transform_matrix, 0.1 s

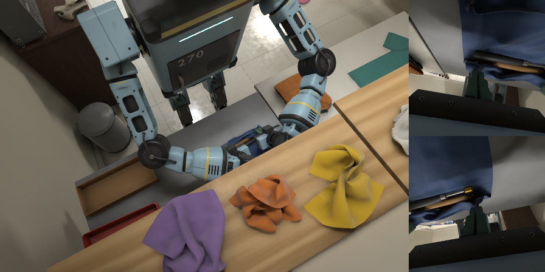R 330 -47 59, -64 0 -77, -1 -100 0, 2. L 329 112 60, -65 1 -76, -1 -100 0, 2. Base. Camera 610 -234 1045, -35 13 -93, 47 88 -6
right matrix: 0.766 -0.007 -0.643 0.330 -0.006 -1.000 0.005 -0.047 -0.643 0.000 -0.766 0.059; gripper: 0.002
left matrix: 0.761 -0.011 -0.649 0.329 -0.006 -1.000 0.010 0.112 -0.649 -0.004 -0.761 0.060; gripper: 0.002
base: 0.000 0.000 0.000

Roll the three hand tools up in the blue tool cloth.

right matrix: 0.743 -0.007 -0.670 0.339 -0.005 -1.000 0.005 -0.047 -0.670 0.000 -0.743 0.053; gripper: 0.004
left matrix: 0.737 -0.012 -0.676 0.337 -0.006 -1.000 0.011 0.112 -0.676 -0.004 -0.737 0.055; gripper: 0.003
